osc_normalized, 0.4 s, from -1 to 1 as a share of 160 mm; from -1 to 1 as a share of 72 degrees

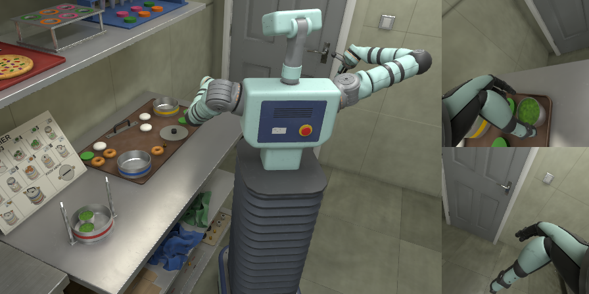R 458 -385 1168, 22 27 -94, 77 -63 0, 81, tips 13 -10 103, 18 89 104, 3 90 105. L 608 270 923, 0 0 -100, -94 -35 0, 46, tips 13 1 104, 13 -79 106, 6 -37 62. Base. Camera -1141 365 1884, 81 -9 -57, -9 -100 4

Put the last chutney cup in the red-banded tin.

[0.000, 0.000, 0.000, 0.000, 0.000, 0.000, -1.00, 0.000, 0.000, 0.000, 0.000, 0.000, 0.000, 0.000, 0.000, 0.000, 0.000, 0.005, -0.177, 0.000, 0.000, 0.000, -0.12, 0.000, 0.000, 0.000, 0.000, 0.000, 0.000, 0.000, 0.000, 0.000, 0.000, 0.000, 0.000]
